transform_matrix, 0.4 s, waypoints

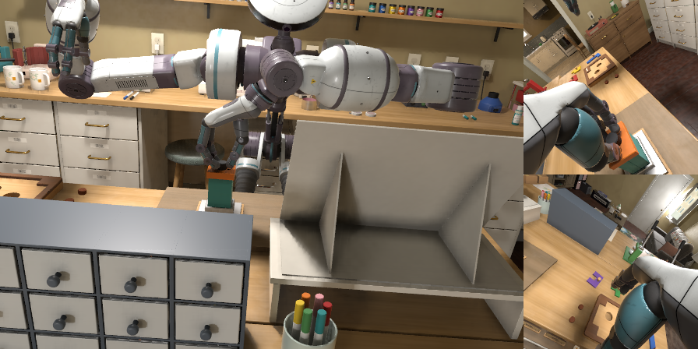R 478 -532 327, 0 0 -100, 100 0 0, 119, tips 21 -13 152, 30 130 154, 6 130 155. L 639 -126 160, 1 -1 -100, 3 100 -1, 13, tips 22 -41 153, 35 -77 155, 8 -74 154. Base. Camera 1611 -31 554, -92 0 -40, -3 100 8
right matrix: 0.000 1.000 0.000 0.478 1.000 0.000 -0.001 -0.532 -0.001 0.000 -1.000 0.327; gripper: 0.119; thumb: 0.021 -0.013 0.152; index: 0.030 0.130 0.154; middle: 0.006 0.130 0.155
left matrix: -1.000 0.028 0.010 0.639 0.028 1.000 -0.009 -0.126 -0.010 -0.008 -1.000 0.160; gripper: 0.013; thumb: 0.022 -0.041 0.153; index: 0.035 -0.077 0.155; middle: 0.008 -0.074 0.154
base: 0.000 0.000 0.000

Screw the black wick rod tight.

right matrix: -0.001 1.000 0.000 0.478 1.000 0.001 0.000 -0.532 0.000 0.000 -1.000 0.327
left matrix: -0.735 0.678 0.003 0.639 0.678 0.735 -0.003 -0.128 -0.004 0.000 -1.000 0.160; gripper: 0.000; thumb: 0.024 -0.065 0.144; index: 0.032 -0.062 0.150; middle: 0.008 -0.065 0.150
